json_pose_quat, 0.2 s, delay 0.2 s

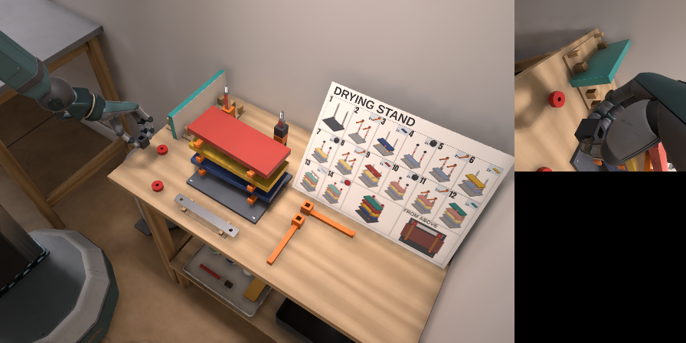R 353 437 118, 49 0 -87, -2 100 -1, 20, tips 15 28 124, 24 62 126, 6 63 125. Base. Camera 994 40 874, -35 50 -79, 82 57 1
{"arm": {"position": [0.353, 0.437, 0.118], "rotation": [0.256, -0.009, 0.967, -0.001], "gripper": 0.020, "thumb": [0.015, 0.028, 0.124], "index": [0.024, 0.062, 0.126], "middle": [0.006, 0.063, 0.125]}, "base": [0.000, 0.000, 0.000]}

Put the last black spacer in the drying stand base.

{"arm": {"position": [0.399, 0.504, 0.188], "rotation": [0.259, -0.008, 0.966, 0.002], "gripper": 0.004, "thumb": [0.017, 0.049, 0.117], "index": [0.022, 0.050, 0.121], "middle": [0.006, 0.055, 0.121]}}
